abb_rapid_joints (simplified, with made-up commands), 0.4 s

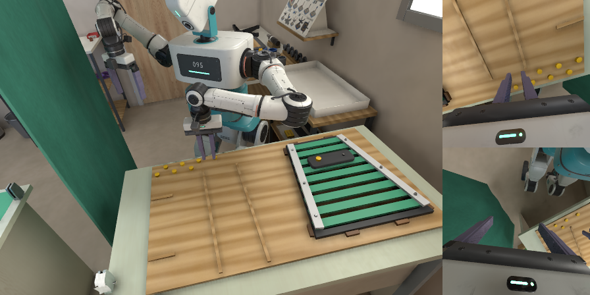R joints -11 130 38 124 -45 84 -130, 311 -249 266, 0 0 -100, 0 100 0, 128. L joints 86 42 -81 122 -89 97 110, 365 147 100, 0 1 -100, 50 -87 -1, 27. Torso joints 263. Base. Camera 928 592 724, -64 -43 -64, -49 87 -10
T_ROB_R: MoveAbsJ [-11.3,130.2,38.5,124.2,-45.4,84.4,-130.1], v10, fine, tool0;
T_ROB_R: g_MoveTo 128.0;
T_ROB_L: MoveAbsJ [85.8,42.2,-81.2,122.1,-89.4,97.1,109.8], v10, fine, tool0;
T_ROB_L: g_MoveTo 26.8;
Set_torso [263.2];
Set_base [0.0,0.0,0.0];

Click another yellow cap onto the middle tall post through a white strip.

T_ROB_L: MoveAbsJ [85.4,27.0,-82.8,111.4,-92.1,96.3,114.1], v300, fine, tool0;
Set_base [0.0,0.1,0.0];
